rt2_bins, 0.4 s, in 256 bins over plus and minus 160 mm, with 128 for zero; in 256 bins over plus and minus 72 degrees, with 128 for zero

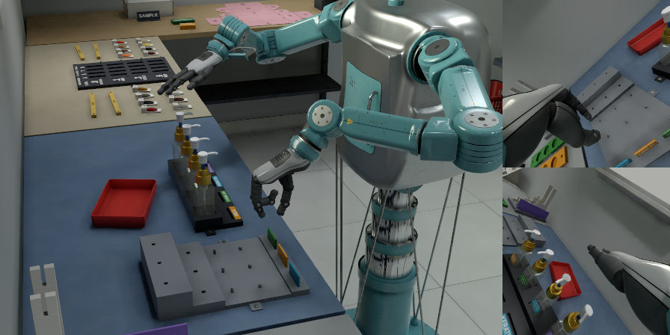R 519 -175 230, 24 15 -96, 88 39 28, 30, tips 56 104 75, 26 143 97, 4 153 102. L 479 331 169, 4 0 -100, -100 -2 -4, 15, tips 15 -24 125, 16 -63 126, 6 -43 74. Base. Camera 861 1461 839, -26 -86 -43, -96 29 0

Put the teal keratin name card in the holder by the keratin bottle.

0 107 54 128 121 139 148 176 128 128 128 128 128 128 128 128 128 117 136 108 128 125 129 237 128 126 128 127 128 128 128 128 128 128 128 128
